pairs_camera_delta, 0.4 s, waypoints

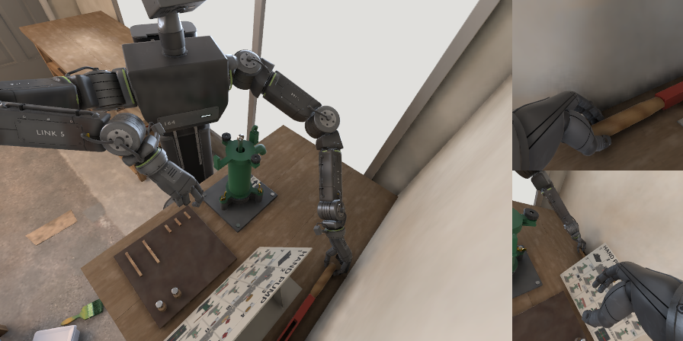R -168 64 592, -7 63 77, 93 33 -18, 38, tips 12 14 105, 20 65 105, 5 65 105, -8 34 55, -18 33 50. L 253 328 819, -31 85 43, -74 -50 45, 20, tips 13 -21 104, 19 -53 105, 5 -53 105, -9 -35 47, -18 -35 43. Base. Camera 839, 7 -63 -77

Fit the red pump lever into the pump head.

R: position x=+0 y=-1 z=+0 grip=+1 thumb thumb_x=+0 thumb_y=-1 thumb_z=+0 index index_x=+1 index_y=+0 index_z=+0 middle middle_x=+0 middle_y=+0 middle_z=+0 ring ring_x=+0 ring_y=+0 ring_z=+0 little little_x=+0 little_y=+0 little_z=-1 | L: position x=+74 y=-101 z=+90 rotation rx=+3.9 ry=-1.8 rz=-6.5 grip=-15 thumb thumb_x=+2 thumb_y=-24 thumb_z=-8 index index_x=-2 index_y=+13 index_z=-4 middle middle_x=-1 middle_y=+10 middle_z=-4 ring ring_x=+0 ring_y=+0 ring_z=+0 little little_x=+0 little_y=+0 little_z=+0 | base forward=+0 left=+0 turn_left=+0.0
